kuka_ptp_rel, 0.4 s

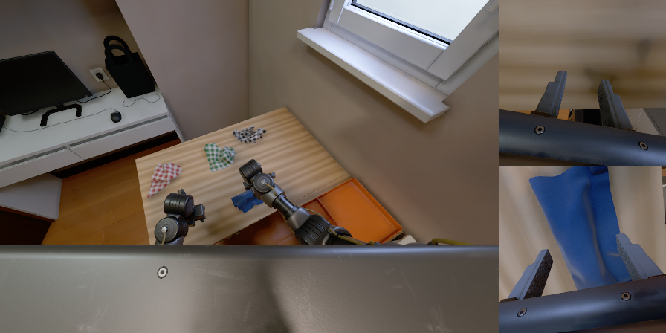R joints 18 -5 -42 76 5 -96 104, 456 -30 61, 5 -13 -99, -92 -38 0, 80. L joints -16 0 -4 118 -4 -102 20, 303 233 82, 0 0 -100, 21 -98 0, 40. Torso joints 924. Base. Head 0 58. Camera 119 0 825, 53 0 -85, 0 -100 0

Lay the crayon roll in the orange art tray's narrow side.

R: PTP_REL {A1 1.17, A2 -1.71, A3 -1.00, A4 -5.42, A5 -1.21, A6 3.72, A7 -1.54}
L: PTP_REL {A1 0.00, A2 0.02, A3 -0.04, A4 0.01, A5 -0.01, A6 -0.01, A7 0.05}
